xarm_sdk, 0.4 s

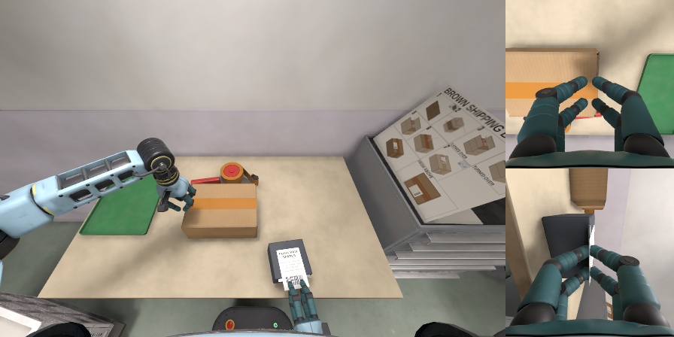R 221 -130 76, 99 13 -10, 10 2 99, 0, tips 19 -4 130, 19 6 130, -19 5 130, -19 -4 130. L 438 230 188, 0 0 -100, -1 100 0, 6, tips 19 11 131, 19 -11 131, -19 -10 131, -19 11 131. Base. Head 0 50. Camera 129 1 726, 65 0 -76, 0 -100 0
right.set_servo_cartesian([221.3, -130.0, 75.6, 96.0, 0.1, 97.7])
right.set_gripper_position(0)
right.move_thumb(18.6, -4.2, 129.8)
right.move_index(18.6, 5.5, 130.2)
right.move_middle(-18.6, 5.3, 130.3)
right.move_ring(-18.6, -4.4, 130.0)
left.set_servo_cartesian([438.1, 230.0, 187.8, -180.0, 0.0, -179.6])
left.set_gripper_position(44)
left.move_thumb(18.5, 10.8, 131.1)
left.move_index(18.6, -11.1, 131.0)
left.move_middle(-18.6, -10.5, 131.0)
left.move_ring(-18.6, 10.8, 130.9)
base.move(0.0, 0.0, 0.0)
head.move(0.0, 49.6)

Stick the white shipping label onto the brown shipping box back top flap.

right.set_servo_cartesian([209.2, -131.4, 94.5, 96.1, 0.1, 97.9])
right.move_thumb(18.6, 21.4, 111.0)
right.move_index(18.6, -31.6, 98.0)
right.move_middle(-18.6, -31.9, 98.0)
right.move_ring(-18.6, 31.5, 99.1)
left.set_servo_cartesian([437.8, 220.9, 180.2, -180.0, 0.1, -179.6])
left.set_gripper_position(43)
left.move_thumb(18.5, 11.2, 130.3)
left.move_index(18.6, -11.3, 131.4)
left.move_middle(-18.6, -10.9, 131.1)
left.move_ring(-18.6, 11.2, 131.1)
base.move(-0.1, 0.1, 0.0)
